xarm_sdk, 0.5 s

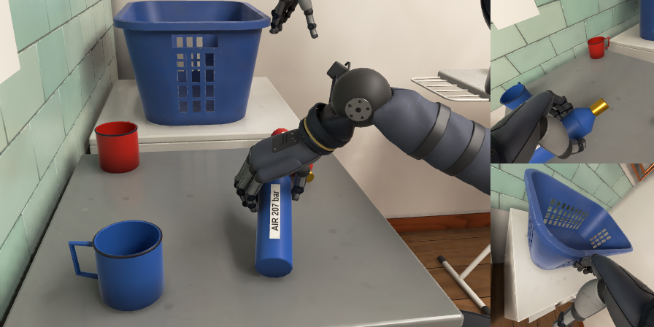R 587 71 241, 0 0 -100, 100 0 0, 96, tips 15 -12 123, 21 106 124, 4 106 125, -13 107 122, -28 104 102. L 309 562 74, 18 -28 -94, -84 -54 0, 45, tips 16 -15 125, 20 -75 125, 3 -75 125, -13 -75 121, -28 -73 109. Camera -52 1119 413, 55 -73 -40, -80 -60 1
right.set_servo_cartesian([586.7, 71.5, 241.4, -180.0, 0.0, 90.0])
right.set_gripper_position(850)
right.move_thumb(14.9, -12.0, 123.1)
right.move_index(21.1, 105.6, 124.2)
right.move_middle(3.9, 106.3, 125.3)
right.move_ring(-12.6, 106.7, 121.6)
right.move_little(-28.2, 104.3, 102.2)
left.set_servo_cartesian([309.3, 561.8, 74.3, -179.9, -19.5, -57.6])
left.set_gripper_position(400)
left.move_thumb(16.2, -14.6, 124.5)
left.move_index(20.3, -74.7, 125.2)
left.move_middle(3.4, -74.8, 125.2)
left.move_ring(-12.7, -75.0, 121.4)
left.move_little(-27.9, -73.3, 109.4)

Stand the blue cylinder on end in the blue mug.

right.set_servo_cartesian([586.4, 70.9, 241.6, -180.0, 0.0, 90.0])
left.set_servo_cartesian([300.0, 597.5, 111.9, -179.7, -39.5, -49.6])
left.set_gripper_position(267)
left.move_thumb(17.2, -48.8, 115.5)
left.move_index(20.2, -56.3, 120.8)
left.move_middle(4.2, -64.6, 123.1)
left.move_ring(-12.4, -71.4, 120.8)
left.move_little(-27.0, -72.9, 109.4)
